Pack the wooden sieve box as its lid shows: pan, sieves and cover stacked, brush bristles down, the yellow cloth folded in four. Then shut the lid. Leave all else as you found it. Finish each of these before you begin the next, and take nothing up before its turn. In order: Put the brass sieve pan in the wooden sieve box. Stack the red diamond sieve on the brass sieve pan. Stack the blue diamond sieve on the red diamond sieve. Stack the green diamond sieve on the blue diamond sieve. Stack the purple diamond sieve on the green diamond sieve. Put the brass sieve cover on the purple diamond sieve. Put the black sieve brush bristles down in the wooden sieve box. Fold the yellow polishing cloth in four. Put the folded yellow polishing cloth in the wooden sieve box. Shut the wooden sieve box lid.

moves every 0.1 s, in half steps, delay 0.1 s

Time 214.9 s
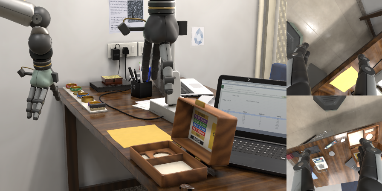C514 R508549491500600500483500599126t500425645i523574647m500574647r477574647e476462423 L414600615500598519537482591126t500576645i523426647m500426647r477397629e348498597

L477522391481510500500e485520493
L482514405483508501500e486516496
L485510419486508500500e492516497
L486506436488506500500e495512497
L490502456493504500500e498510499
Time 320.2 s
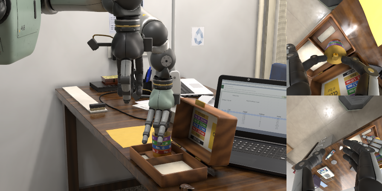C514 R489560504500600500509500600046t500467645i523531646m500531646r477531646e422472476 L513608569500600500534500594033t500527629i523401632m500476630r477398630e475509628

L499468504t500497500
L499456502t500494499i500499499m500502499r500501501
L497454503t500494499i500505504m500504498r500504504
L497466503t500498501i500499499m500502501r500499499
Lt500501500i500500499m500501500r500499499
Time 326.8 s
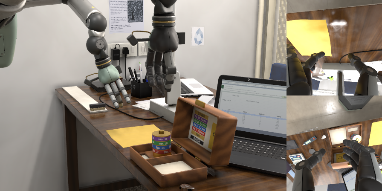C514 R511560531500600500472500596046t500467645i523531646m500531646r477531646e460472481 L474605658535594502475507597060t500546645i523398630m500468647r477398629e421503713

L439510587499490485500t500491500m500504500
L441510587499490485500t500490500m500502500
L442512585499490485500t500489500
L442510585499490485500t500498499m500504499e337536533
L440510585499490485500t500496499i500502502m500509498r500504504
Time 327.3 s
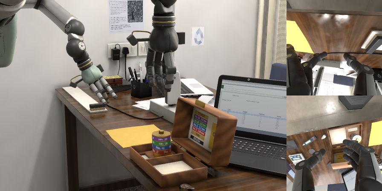C514 R511560532500600500472500596046t500467645i523531646m500531646r477531646e460472481 L457609684548588506467512594041t500533645i523398630m500474647r477398629e377511732

L441510587499488485500t500498500i500499499m500500499r500499500
L443510582499490485500t500495500m500498500
L456506565500492487500
L466504547501494490500t500498500i500499499m500503500r500500499
L482502526m500499501r500499499
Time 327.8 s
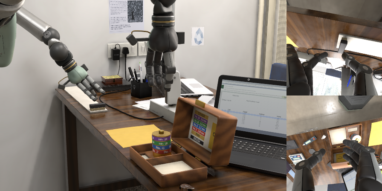C514 R511560532500600500472500596046t500467645i523531646m500531646r477531646e460472481 L445611703557582510461517590037t500529645i523399630m500475646r477399630e347514730

L493502508t500499500i500498498r500498498
Lr500496496
hold
Lt500499500m500499500
hold
L501498498
L501498496
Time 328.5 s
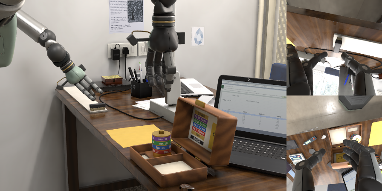C514 R511560532500600500472500596046t500467645i523531646m500531646r477531646e460472481 L444611705558581510460517590036t500528645i523399631m500474647r477400631e342514729

L501498496
hold
hold
L499514504
L501528509
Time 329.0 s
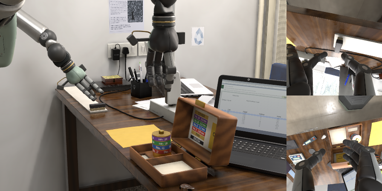C514 R511560532500600500472500596046t500467645i523531646m500531646r477531646e460472481 L444612704558581510461517590036t500528645i523399631m500474647r477400632e343514729

L503536510500502500500
L502538507
L499534502
L498526499
L496514499
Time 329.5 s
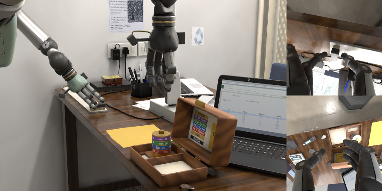C514 R511560532500600500472500596046t500467645i523531646m500531646r477531646e460472481 L445621706558581510461517591036t500528645i523399631m500474647r477400632e349515730

hold
hold
Lt500498500i500498498m500503500r500497498
Lt500495500m500506500
hold
Lt500495500m500506500
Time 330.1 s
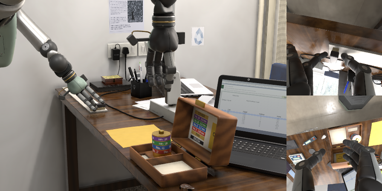C514 R511560532500600500472500596046t500467645i523531646m500531646r477531646e460472481 L445623706558581510461517591033t500527645i523400631m500476647r477399630e350515731

Lt500495500m500506500
Lt500495500m500506500
Lt500495500m500506500
Lt500495500m500506499
Lt500498499i500498498m500505498
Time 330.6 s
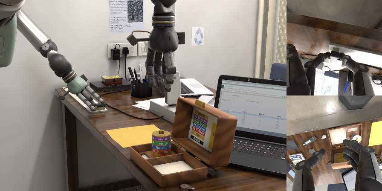C514 R511560532500600500472500596046t500467645i523531646m500531646r477531646e460472481 L445623706558581510461517591019t500520645i523400631m500484647r477398629e350515731

Lt500493498i500500499m500512495r500504503
Lt500489495i500503503m500519491r500506505
Lt500487495i500506505m500519491r500506505
L498494499t500486495i500506505m500519492r500506505
L498474499t500487495i500506505r500506505
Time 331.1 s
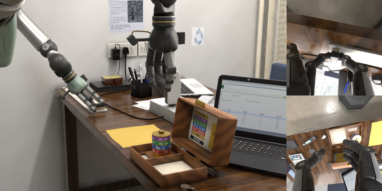C514 R511560532500600500472500596046t500467645i523531646m500531646r477531646e460472481 L445623706558581510461517591016t500519645i523404635m500486646r477403634e350515731

L502452494498502499500i500505504r500507505
L509446474498510499500r500507504
L518454449500520500500i500502501r500507504
L528474427500528500500r500507504
L533492414500534500500i500501501r500507504
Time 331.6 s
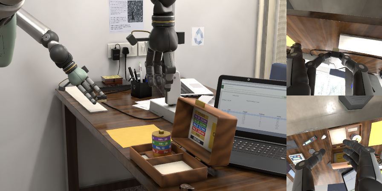C514 R511560532500600500472500596046t500467645i523531646m500531646r477531646e460472481 L449612697559581502473518595015t500519645i523411640m500486646r477413641e349514730

L536498405500538500500i500504502r500507504
L536498406500538500500
L533498408500538500500i500502501r500504502
L534498404498538499500i500503502
L536498407498538499500i500504502
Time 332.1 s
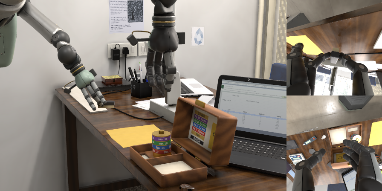C514 R511560532500600500472500596046t500467645i523531646m500531646r477531646e460472481 L458611673556581483505517598015t500519645i523415642m500486646r477420645e364516732

L535498408500536500500i500503501
L536496407501538498500
L536498407500538500500i500502501r500501500
L536498407500536500500i500504502
L535498408500536500500e600504464
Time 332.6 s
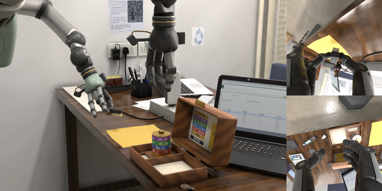C514 R511560532500600500472500596046t500467645i523531646m500531646r477531646e460472481 L467611648547581465538517591015t500519645i523419644m500486646r477422645e389520729

L536498407498538499500e600498459
L537496409498536499500e593502453
L535496408500536500500e589506447
L536498405500538500500e590506439
L535498408500536500500e586500433
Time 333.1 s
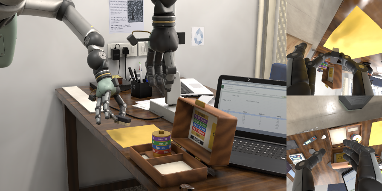C514 R512560531500600500472500596046t500467645i523531646m500531646r477531646e460472481 L477611622532581450567518572015t500519645i523422645m500486646r477422645e415521717

L538496405500536500500e584498426
L538496405500538500500e581500416
L536500407500536500500e574500412
L537498407499530497500e566500409
L540498406499522497500
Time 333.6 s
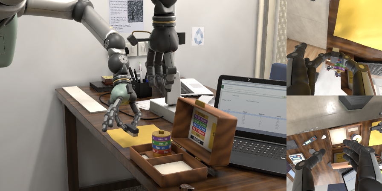C514 R512560531500600500472500596046t500467645i523531646m500531646r477531646e460472481 L487611596514581443587518546015t500519645i523422645m500486646r477422645e436520696

L543498405500512500500
L541500409
L533500425
L522500450
L511498476
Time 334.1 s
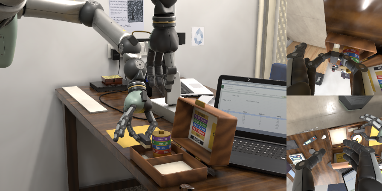C514 R512560531500600500472500596046t500467645i523531646m500531646r477531646e460472481 L498612573509581442591518538015t500519645i523422645m500486646r477422645e448523672

hold
hold
hold
hold
hold
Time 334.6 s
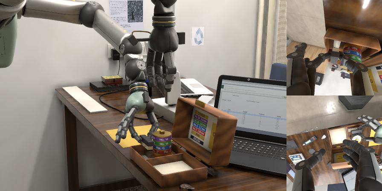C514 R511560531500600500472500596046t500467645i523531646m500531646r477531646e460472481 L499612571509581442590518539015t500519645i523422645m500486646r477422645e449523669

hold
L498498506
hold
hold
hold
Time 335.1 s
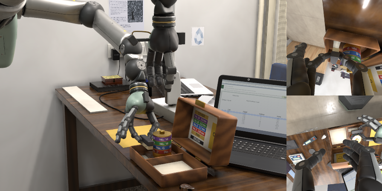C514 R511560531500600500472500596046t500467645i523531646m500531646r477531646e460472481 L499612571509581442590518539015t500519645i523422645m500486646r477422645e449523669

L497504497506500502500
L498512495511502504500
L496518492513502505500
L498520495511500504500
L496522499508500503500
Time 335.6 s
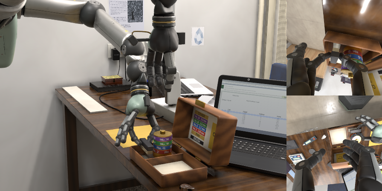C514 R511560531500600500472500596046t500467645i523531646m500531646r477531646e460472481 L499616570506585448590517540015t500519645i523422645m500486646r477422645e451523662

L497522501
L497518501
L497512501
L497506501
hold
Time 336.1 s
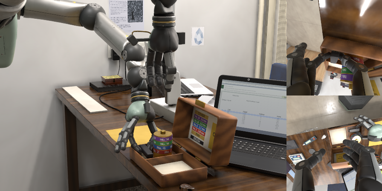C514 R511560531500600500472500596046t500467645i523531646m500531646r477531646e460472481 L499620570506586450590517540015t500519645i523422645m500486646r477422645e451525660

Lt500487495m500518493
hold
L498500499t500490496m500514495
Lt500497499m500505499
Lt500501500m500500499
Lm500499500
Lt500501500
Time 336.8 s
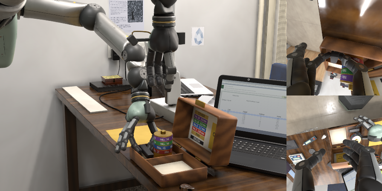C514 R511560531500600500472500596046t500467645i523531646m500531646r477531646e460472481 L499620570506586450590517540017t500520645i523422645m500485647r477422645e451525660

Lt500501500m500498500
Lt500502500m500497500
Lm500496500
hold
Lm500495501
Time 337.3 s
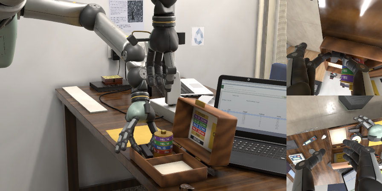C514 R511560531500600500472500596046t500467645i523531646m500531646r477531646e460472481 L499620570506586450590517540019t500522645i523422645m500485646r477422645e451525660

L496498501
L492484506m500494501
L487470512t500502500e500476517
L482458521t500501500i500498499m500496501r500498499
L475454529t500499500i500488493r500488494
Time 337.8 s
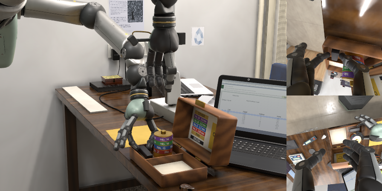C514 R512560531500600500472500596046t500467645i523531646m500531646r477531646e460472481 L497617571506586450590517540024t500523645i523422645m500481646r477422645e451523662

L466448537i500483490m500500501r500483491
L461446543i500483489m500501500r500484490
L466456537i500487491m500501500r500488491
L476468525i500491493r500495496
L487484512i500494495r500495496
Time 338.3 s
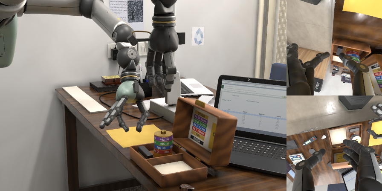C514 R511560531500600500472500596046t500467645i523531646m500531646r477531646e460472481 L489604581506586449590517540024t500522645i523403634m500480647r477406636e447514678

Li500496497
hold
Lr500496497
L500500500498500499500r500496497
L508514488492500497500r500496496
